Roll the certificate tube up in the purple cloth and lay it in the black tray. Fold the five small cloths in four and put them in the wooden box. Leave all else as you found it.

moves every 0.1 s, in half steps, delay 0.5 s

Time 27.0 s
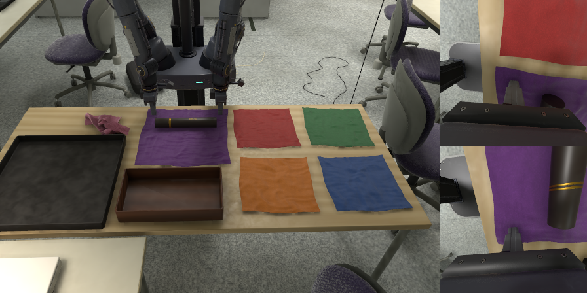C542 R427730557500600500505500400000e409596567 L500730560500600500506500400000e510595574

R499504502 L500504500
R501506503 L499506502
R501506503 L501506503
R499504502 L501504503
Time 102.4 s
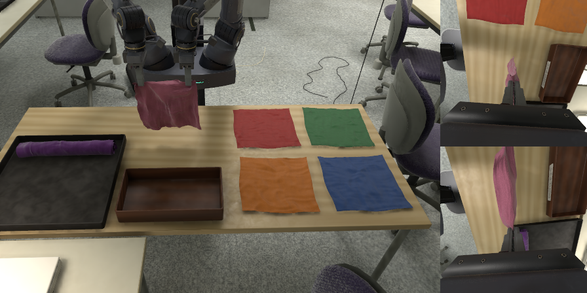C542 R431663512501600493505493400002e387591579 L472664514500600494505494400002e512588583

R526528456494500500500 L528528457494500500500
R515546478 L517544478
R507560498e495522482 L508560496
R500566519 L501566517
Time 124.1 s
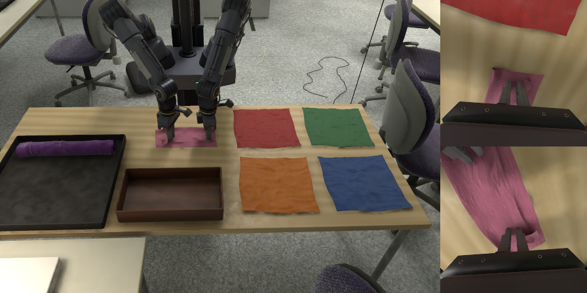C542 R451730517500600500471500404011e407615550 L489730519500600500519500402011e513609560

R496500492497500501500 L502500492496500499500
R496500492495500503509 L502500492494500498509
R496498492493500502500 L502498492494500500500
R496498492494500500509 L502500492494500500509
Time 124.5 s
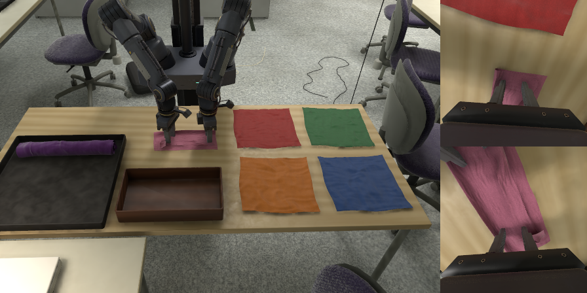C542 R450730515500600500471500404036e407616550 L489730518500600500519500402036e514610560

R495500490496500501500 L503498490
R497500491497500501500 L502498492496500499500
R497500491497500503500 L503500490496500499500
R496496492496500501500 L502496492496500499500
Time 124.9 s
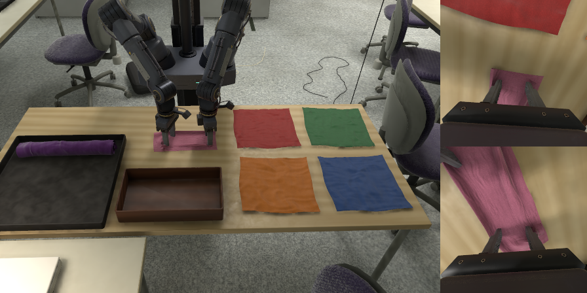C542 R450730514500600499471499404051e407616550 L490730516500600499519499402050e513610560

R497484495496500501497 L502484494
R498468499497500501490 L501468498
R501444503500500500490 L499444502
R501426503 L499426502
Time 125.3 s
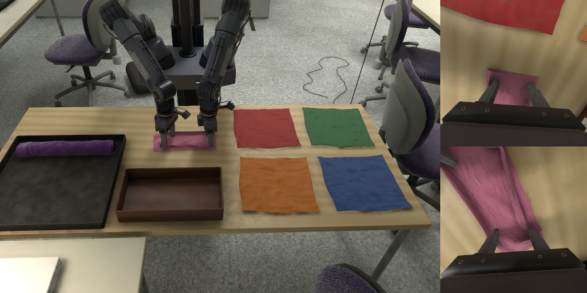C542 R449730511499600495471495404062e407616550 L490730513500600495519495402062e513610560

R499416502500500500506 L499416502
R499418502 L497418501
R502444501e484482516 L499444502
R500474500 L499474502
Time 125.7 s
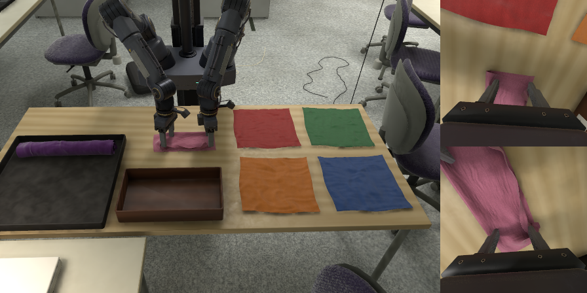C542 R448728510498600493471493405063e407614552 L491728512501600494519494402062e513608561

L500492500
R499498502
hold
hold
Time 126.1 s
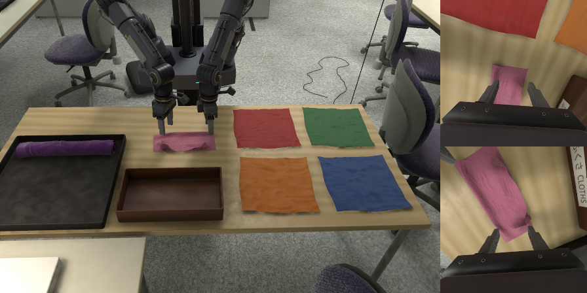C542 R448711510498600493471493405062e404605558 L490711512501600493519493402062e516600569

R500500500500506500500 L500498500500508500500
R499502497500514500496 L499498497500518500497
R497504495501520498500 L496496492502528501500
R498504493501524498493 L494494492502534501500
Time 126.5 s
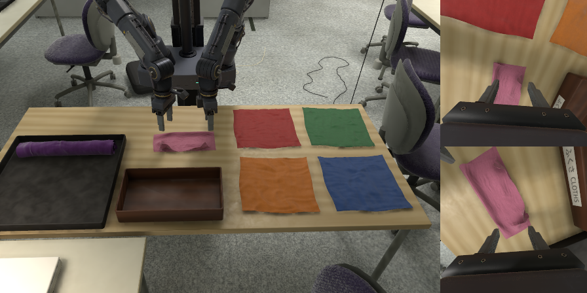C542 R448708510498600493471493405062e402605559 L490707512501600494519494402062e517599570

R496504492501524498500 L497494491504536501500
R497504495500524500497 L497494491502534501500
R498506493500526500500 L494494492502534501497
R498506493501526498497 L494494492502536501495
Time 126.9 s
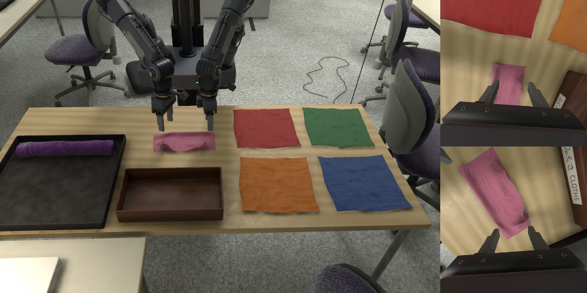C542 R448708510498600494467493406062e403605558 L490707512500600494513494401062e517599570

R496504492501526498500 L497494491504536501500
R496504492501526498500 L497494491504536501500
R498504493501526498500 L496494492502536501500
R498506493503526499495 L496494492502536501497
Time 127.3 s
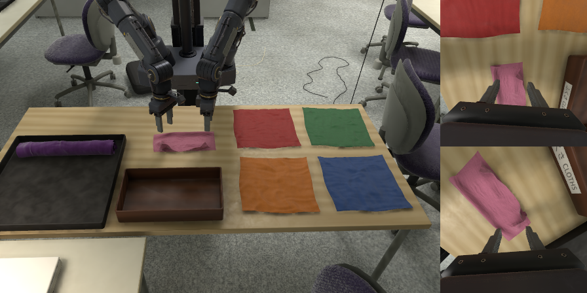C542 R448709508498600494453494412052e404606558 L490706510499600496491496400059e520601568

R497504495502524501500 L497494491502534501500
R498504493500524500497 L497494491504536501500
R498504493501524498500 L496494492504536501500
R498506493501526498497 L496494492502534501496
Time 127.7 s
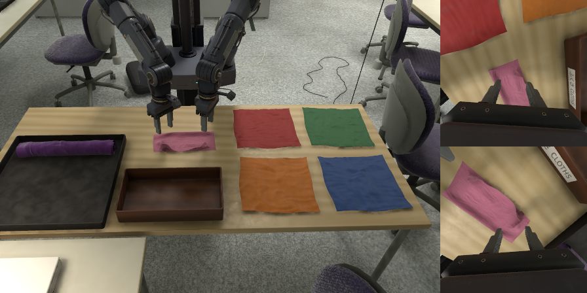C542 R447710506498600495435495424049e406606557 L489705507497600499463498407054e522604566

R496506492501526498500 L494494492501536503500
R497504495501524498500 L497494491502536501500
R497504495500524500500 L497494491502534501500
R498504493500526500495 L496494492502534501497
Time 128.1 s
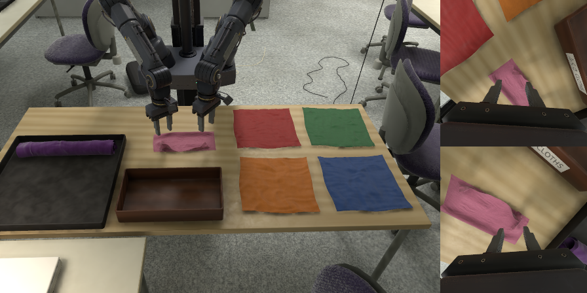C542 R447712504498600497422496437041e407608556 L488704505497600502440499420051e524607564

R496504492501526498500 L496494492504534501500
R496504492501526498497 L497494491504536501500
R498506493501526498500 L497494491502536501500
R500506494501526498497 L499494491502536501497
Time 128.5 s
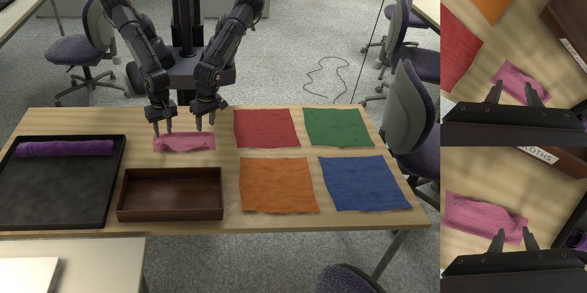C542 R446713503499600498413498451038e408609555 L487703503496600504423500436047e524610561

R498504493500524500500 L497494491502536501500
R497504495500524500500 L496494492502534501500
R497502495501520498500 L497494495502526501500
R499500497501512498500 L497496497502518501500
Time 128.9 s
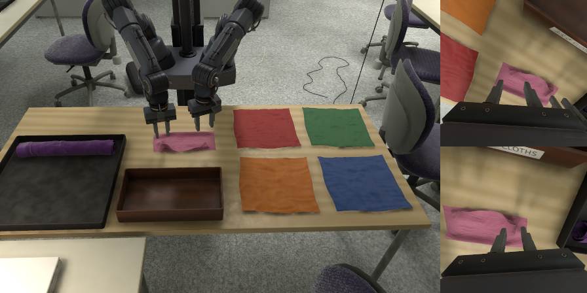C542 R446714501499600499404499470030e410610554 L486702500497600508408501460044e524614559

R498500499500506500500 L498498499500510500500
hold
hold
R499498502500500500500 L500498500500500500500
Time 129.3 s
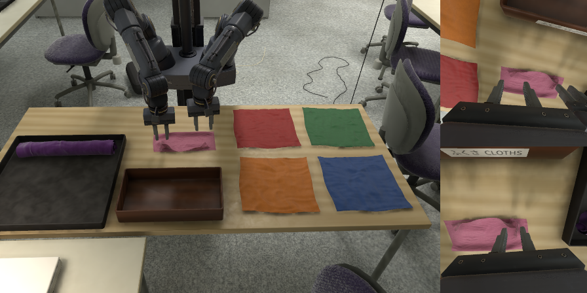C542 R445716499500600499401499488027e411611553 L486701498499600510401501485041e523617557

hold
hold
R518518491500500500473
R534538479
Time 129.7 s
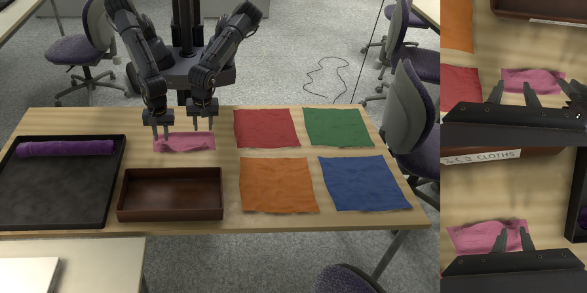C542 R445716498500600500400500495027e412611553 L485701497500599510400500494041e523617556

R534550479 L501500503
R522548484
R509542492
R501532498
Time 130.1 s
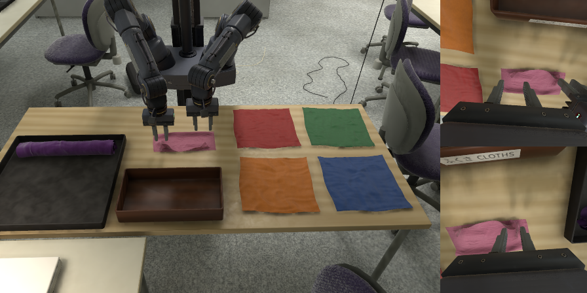C542 R445716498500600500400500495027e412611553 L485701497500599510400500494041e523618556

R494520506
R490510512
R484502512
R479498508
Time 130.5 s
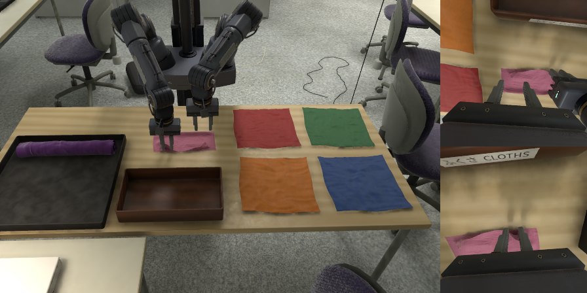C542 R451725494500600500400500495013e417620548 L486701497500599510400500494041e523618556

R476498503
R477498501
R477498501
R477498501
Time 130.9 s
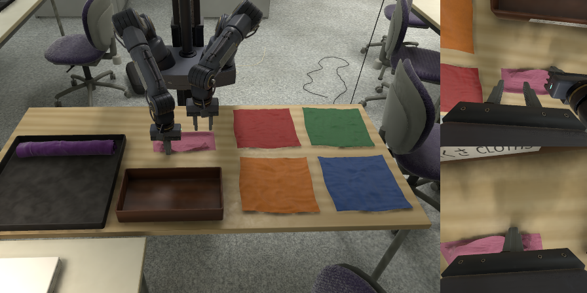C542 R450730495500600500400500495000e418622547 L486701497500599510400500494041e523618556

R477498501
R477498501
R477500501
R475498499
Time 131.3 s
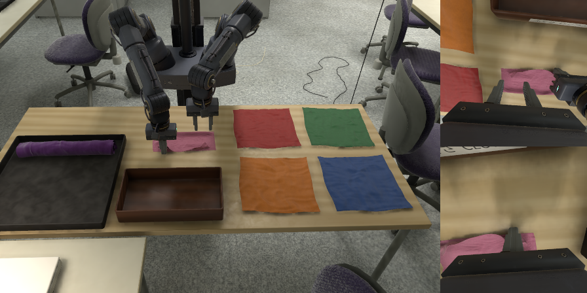C542 R446730495500600500400500495000e415621547 L486701497500599510400500494041e523618556

R477496499
R477494501
R478486504
R485474508500500500516
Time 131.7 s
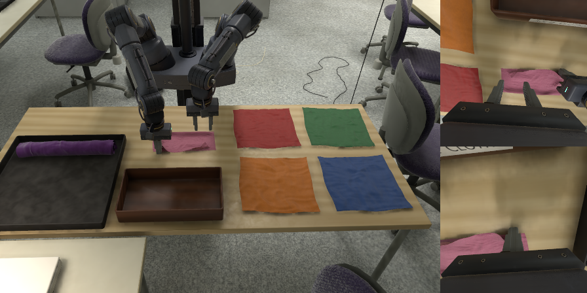C542 R441730495500600500400500495000e412620548 L485701497500599510400500494041e523618556

R507448525494500500500e490458526
R534428546488500498530
R554424561485500500500
R560436561487500500516
